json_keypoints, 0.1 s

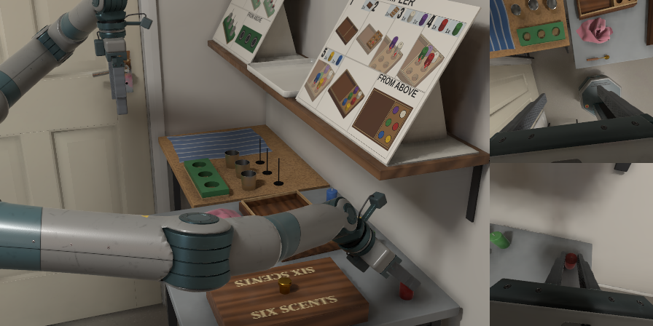R 947 -238 45, 72 5 -70, 7 -100 0, 28. L 439 338 315, 0 0 -100, 0 -100 0, 128. Base. Camera 324 -1124 751, 27 88 -39, 95 -30 -1
{"right": {"points": [860.9, -244.4, 128.8, 945.0, -214.1, 45.2, 948.5, -262.4, 45.2]}, "left": {"points": [439.7, 338.0, 435.5, 439.5, 263.8, 315.6, 439.5, 411.8, 315.4]}, "base": [0.0, 0.0, 0.000]}

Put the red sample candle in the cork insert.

{"right": {"points": [858.7, -242.2, 140.6, 943.1, -215.8, 57.0, 946.0, -256.1, 57.0]}, "left": {"points": [440.0, 338.2, 435.4, 439.7, 263.8, 315.6, 439.7, 411.8, 315.2]}}
